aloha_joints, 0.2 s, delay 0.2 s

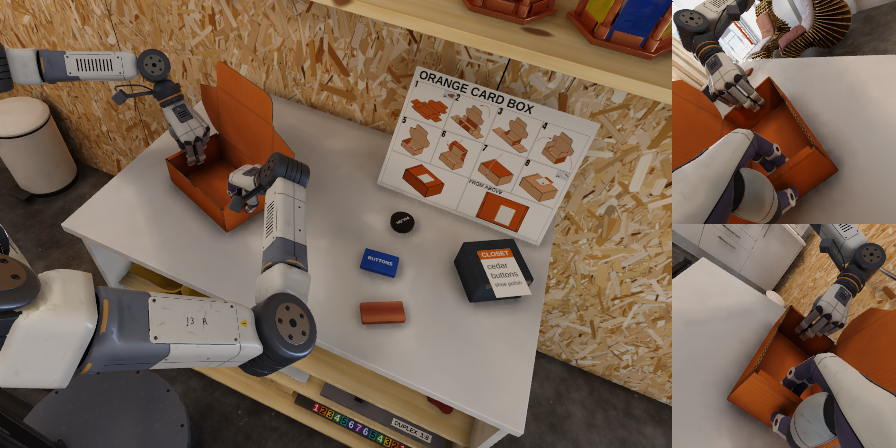R joints 48 25 -60 82 83 -60 -51, 536 -8 47, 3 11 -99, 3 99 11, 5, tips 15 36 123, 23 56 123, 6 57 124, -10 43 55, -22 42 51. L joints 52 44 -63 79 101 -68 -73, 541 201 45, 1 -2 -100, 5 100 -2, 4, tips 16 -37 123, 23 -56 124, 5 -56 123, -10 -43 55, -22 -42 51. Torso joints 691. Base. Camera 124 -576 823, 52 38 -77, 67 -74 8
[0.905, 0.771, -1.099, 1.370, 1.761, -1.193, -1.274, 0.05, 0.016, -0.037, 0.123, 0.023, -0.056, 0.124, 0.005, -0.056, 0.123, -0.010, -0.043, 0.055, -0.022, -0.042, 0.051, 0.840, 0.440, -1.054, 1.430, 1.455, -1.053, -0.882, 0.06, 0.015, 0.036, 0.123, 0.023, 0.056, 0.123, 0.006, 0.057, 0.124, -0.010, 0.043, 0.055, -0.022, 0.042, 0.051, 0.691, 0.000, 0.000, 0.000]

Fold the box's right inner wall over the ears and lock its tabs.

[0.905, 0.760, -1.102, 1.350, 1.765, -1.201, -1.281, 0.00, 0.019, -0.055, 0.117, 0.022, -0.048, 0.121, 0.005, -0.051, 0.121, -0.010, -0.043, 0.056, -0.022, -0.042, 0.052, 0.828, 0.423, -1.061, 1.385, 1.459, -1.049, -0.909, 0.00, 0.016, 0.046, 0.120, 0.023, 0.056, 0.123, 0.006, 0.055, 0.123, -0.010, 0.043, 0.056, -0.022, 0.042, 0.052, 0.690, 0.000, 0.000, 0.000]
